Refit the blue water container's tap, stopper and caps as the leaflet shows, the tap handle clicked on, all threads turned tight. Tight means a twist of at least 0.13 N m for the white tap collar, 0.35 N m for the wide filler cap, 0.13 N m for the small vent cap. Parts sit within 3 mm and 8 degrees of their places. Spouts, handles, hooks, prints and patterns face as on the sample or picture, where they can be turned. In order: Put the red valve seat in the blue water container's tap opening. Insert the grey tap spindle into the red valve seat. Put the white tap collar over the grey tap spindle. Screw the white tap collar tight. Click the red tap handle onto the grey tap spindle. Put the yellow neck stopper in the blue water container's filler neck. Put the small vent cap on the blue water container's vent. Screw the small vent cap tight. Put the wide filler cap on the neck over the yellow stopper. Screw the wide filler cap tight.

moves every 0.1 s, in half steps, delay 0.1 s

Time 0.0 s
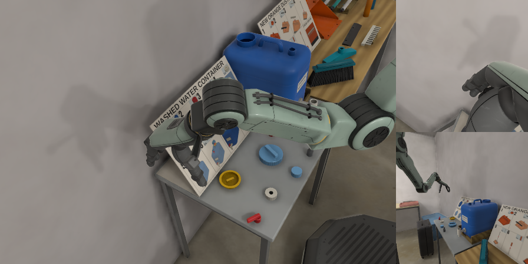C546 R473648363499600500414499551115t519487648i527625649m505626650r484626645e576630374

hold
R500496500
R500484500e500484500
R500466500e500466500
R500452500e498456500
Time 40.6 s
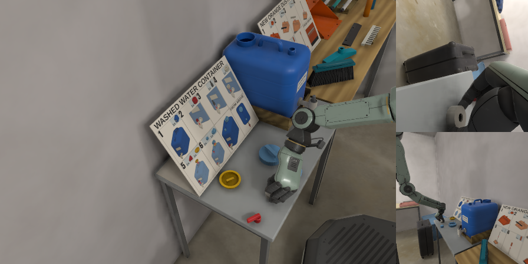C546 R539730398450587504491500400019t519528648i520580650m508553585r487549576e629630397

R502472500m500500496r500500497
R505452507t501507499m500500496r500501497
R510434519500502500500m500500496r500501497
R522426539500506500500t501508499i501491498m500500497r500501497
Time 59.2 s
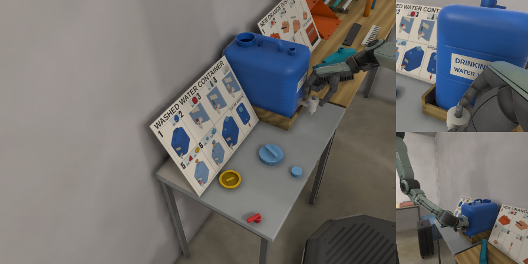C546 R591711488461585464415483550024t520526649i520586650m508552589r487549580e639625423

Rt499500500i500494500
R500500500498504500500t500501500i500499500
R502502500495512503500t501510498i501492498m500500499r500500499
R504502499490526508500t502520495i503483495m500500497r500500496
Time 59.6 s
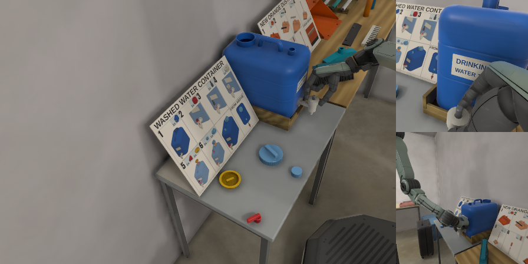C546 R591710488461585464415483550021t519527649i520582651m508552589r487549580e639625423

R506502499485542513500t503528492i504475492m500500496
R507504497479550520500m500500496r500500496
R509504498478554528500i504475492m500500496r500500497
R507506495479556530500m500500496r500500497
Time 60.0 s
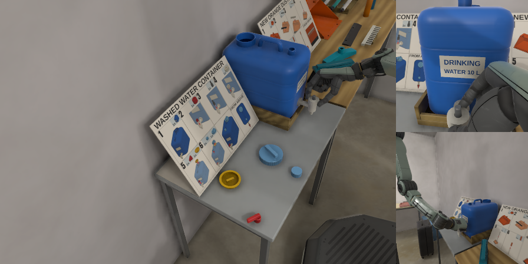C546 R591711487444576468435483574017t520530649i520581650m508552585r487549575e640627416

R505506495486558530500m500500496r500501497
R504504493493558525500
R500502492497558514500m500500496r500501497
R498500491501554506500
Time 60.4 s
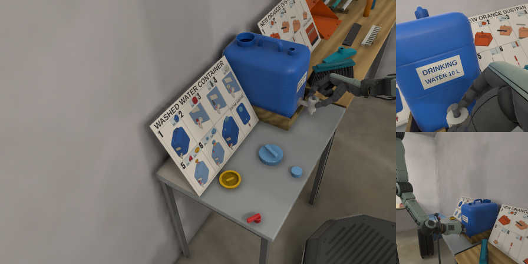C546 R592711487419558490476483595018t520529649i521580650m508552580r487550572e640630402

R497498493502542502500m500501497r500501497
R497500495502528500500
hold
hold
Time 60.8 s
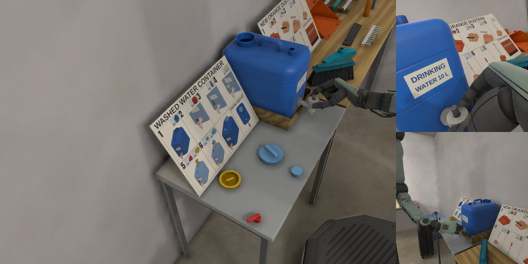C546 R592711486419557515507484598018t520529649i521580650m508553576r487551568e638630386

hold
Rm500501499r500501499
Rt501516496i502485496
Rt500503500i500497500m500499500r500499500
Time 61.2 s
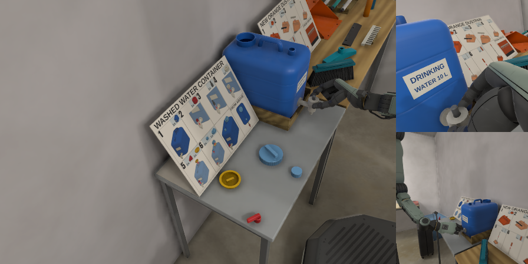C546 R592711486419556517509483598018t520529649i521580650m508554576r487551568e638630385

Rt500499500i500501500m500499501r500499501
hold
Rt500500499i500501500
Ri500501500
Rt501497500i500504500
Rt500494500i499507500m500499505r500499505
Rm500500507r500499506
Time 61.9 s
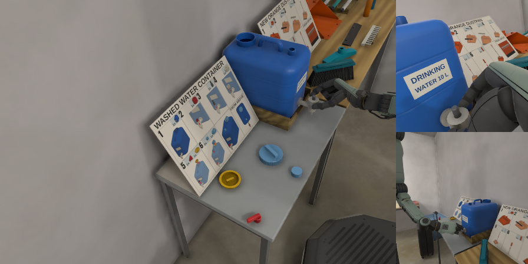C546 R592711487419556517508483598023t520525648i520583650m508553576r487551568e638630385

Rt500498500m500500507r500499507
Rt500501500i500502500m500500507r500499506
Rm500500506r500499505
R500500500500496500500m500500503
